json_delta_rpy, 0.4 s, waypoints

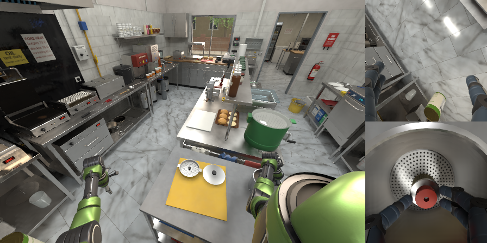R 338 -738 952, 7 7 -100, 77 64 10, 42, tips 0 -31 146, 12 29 147, -12 29 146. L 727 220 1009, 48 0 -88, -88 0 -48, 126, tips 0 75 145, 12 -74 147, -12 -74 147. Base. Camera 116 -36 1816, 74 -31 -59, -39 -92 0

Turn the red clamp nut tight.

{"right": {"position": {"x": 0.6, "y": -0.7, "z": -0.2}, "rotation": {"roll": -0.5, "pitch": 0.1, "yaw": 58.3}, "grip": 0.25, "thumb": {"thumb_x": 0.0, "thumb_y": 8.4, "thumb_z": -2.0}, "index": {"index_x": 0.0, "index_y": -6.8, "index_z": -1.5}, "middle": {"middle_x": 0.0, "middle_y": -6.2, "middle_z": -1.0}}, "left": {"rotation": {"roll": -0.1, "pitch": -0.1, "yaw": 0.0}}, "base": {"forward": 0.1, "left": 0.0, "turn_left": 0.0}}
